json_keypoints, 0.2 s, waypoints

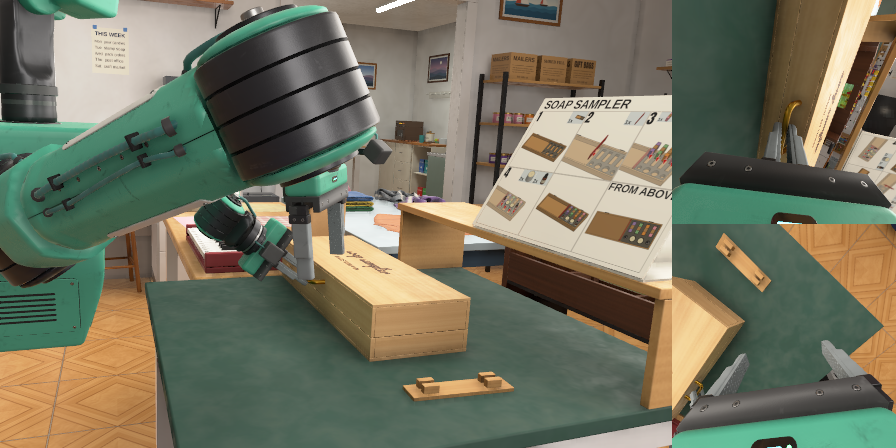R 424 -226 195, 11 1 -99, -65 -76 -8, 107. L 513 116 73, 81 -1 -59, 59 0 81, 9. Base. Camera 153 -957 379, 36 92 -17, 93 -36 5
{"right": {"points": [410.3, -226.6, 314.2, 464.8, -177.7, 199.7, 382.2, -274.2, 190.0]}, "left": {"points": [416.3, 116.5, 143.6, 521.6, 115.6, 84.2, 504.6, 115.6, 61.0]}, "base": [0.0, 0.0, 0.000]}

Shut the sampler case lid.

{"right": {"points": [410.8, -226.7, 313.9, 465.2, -177.7, 199.5, 382.6, -274.2, 189.8]}, "left": {"points": [417.0, 116.2, 140.8, 520.9, 115.0, 79.3, 505.3, 115.1, 58.5]}, "base": [-0.1, 0.0, 0.000]}
